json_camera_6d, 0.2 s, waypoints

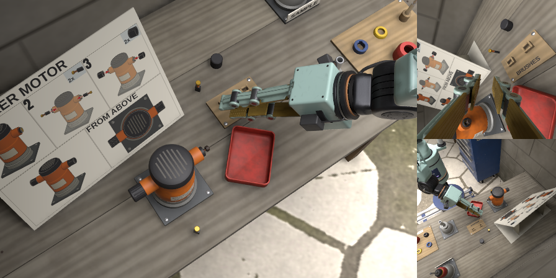R 58 -69 1033, -79 4 62, 58 40 71, 30. Base. Camera 1059, 4 -35 -94
{"arm": {"position": [0.058, -0.069, 1.033], "rotation": [0.220, -0.916, 0.337, 0.577, 0.400, 0.712], "gripper": 0.030}, "base": [0.000, 0.000, 0.000]}

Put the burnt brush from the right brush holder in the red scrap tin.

{"arm": {"position": [0.049, -0.036, 1.015], "rotation": [0.272, -0.762, 0.588, 0.488, 0.635, 0.598], "gripper": 0.030}, "base": [0.000, 0.000, 0.000]}
